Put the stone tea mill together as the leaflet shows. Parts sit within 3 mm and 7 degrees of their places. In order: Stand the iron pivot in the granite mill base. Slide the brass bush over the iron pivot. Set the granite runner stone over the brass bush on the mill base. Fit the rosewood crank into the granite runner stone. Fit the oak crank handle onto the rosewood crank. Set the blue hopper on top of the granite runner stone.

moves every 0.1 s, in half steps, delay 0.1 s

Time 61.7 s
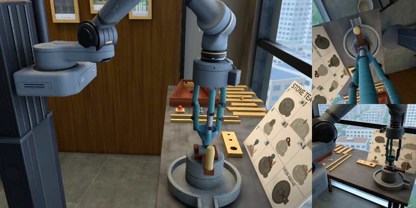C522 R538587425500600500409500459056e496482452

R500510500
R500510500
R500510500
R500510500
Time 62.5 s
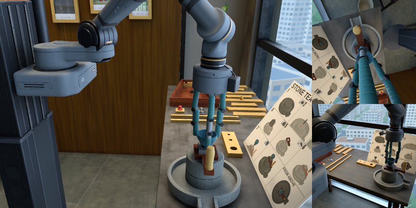C522 R538591425500600500409500459056e498484452

R500508500
R500506500
R500506500
hold
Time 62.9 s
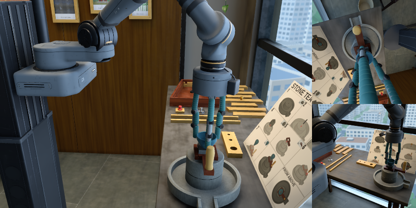C522 R538593425500600500409500459056e498484451

hold
hold
R500500500500500500518
hold
hold
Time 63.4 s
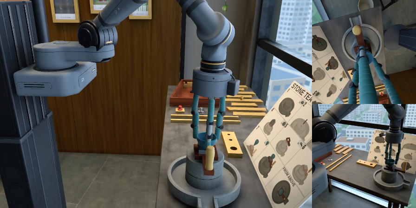C522 R538593425500600500409500459058e498485451

hold
hold
hold
R500498500
R500492500
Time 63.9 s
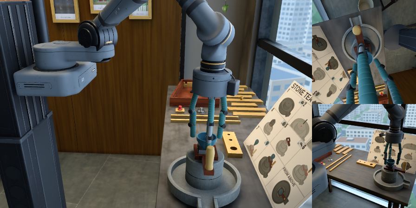C522 R538593425500600500409500459074e498485451

R499482498
R497472499
R498460507
R495446521
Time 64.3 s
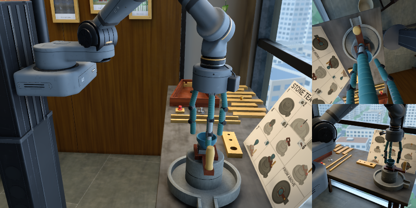C522 R538589425500600500409500459074e496481453

R491436538500500500516
R485428552
R485432557
R485446552
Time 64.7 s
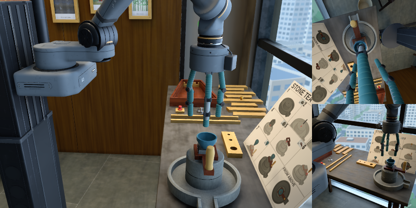C522 R536576432501600499409501459081e491474459

R490466542
R493486528
R497498516
hold
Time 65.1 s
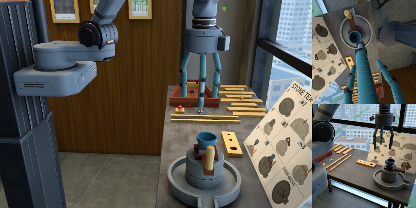C522 R534568441501600499409500459090e486469467

hold
hold
hold
hold
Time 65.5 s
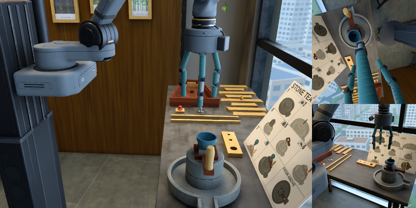C522 R534568442500600500409500459090e486469467

hold
hold
hold
hold
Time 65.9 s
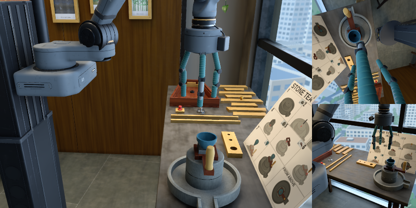C522 R534568442500600500409500459090e486469467

hold
hold
hold
hold
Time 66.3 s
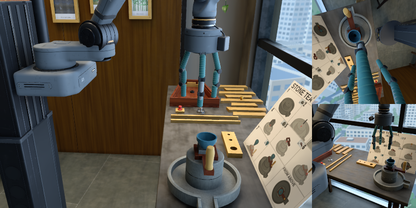C522 R534568442500600500409500459090e486469467

done
